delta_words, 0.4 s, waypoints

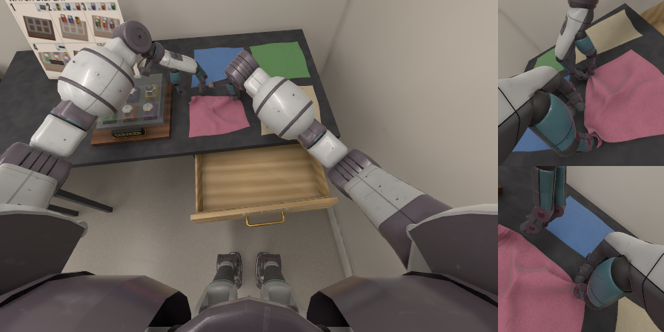R -61 652 614, 0 100 0, -17 0 99, 0, tips 22 53 151, 29 71 154, 6 67 152. L -228 609 607, 0 100 0, -93 0 -37, 46, tips 21 -25 153, 30 -91 155, 6 -92 155. Base. Head 0 66. Camera 1521, 0 91 41, 100 0 0

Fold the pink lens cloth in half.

R right 0 tipaway 0t502517492i500485494m500496498 L left 6 up 13 near 18 ccw 16 tipright 1 open 7t500502500i500497500m500497500 E499500
